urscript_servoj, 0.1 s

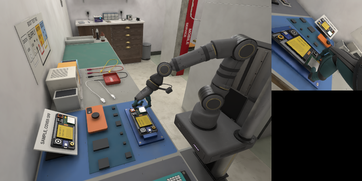R joints 26 -17 8 133 28 32 -36, 406 -55 35, 1 4 -100, 100 -1 1, 18, tips 14 18 91, 14 60 92, 6 37 62. Torso joints 403. Base. Camera 616 469 503, -27 -80 -54, -95 32 1
servoj([0.4519, -0.3037, 0.1370, 2.3161, 0.4819, 0.5524, -0.6221])
rq_move(198)
set_thumb([0.014, 0.018, 0.091])
set_index([0.014, 0.060, 0.092])
set_middle([0.006, 0.037, 0.062])
set_torso([0.403])
set_base([0.000, 0.000, 0.0000])

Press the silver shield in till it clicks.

servoj([0.4583, -0.3082, 0.1526, 2.3213, 0.4618, 0.5432, -0.6050])
rq_move(216)
set_thumb([0.014, 0.022, 0.091])
set_index([0.014, 0.055, 0.092])
set_base([0.000, 0.000, -0.0003])
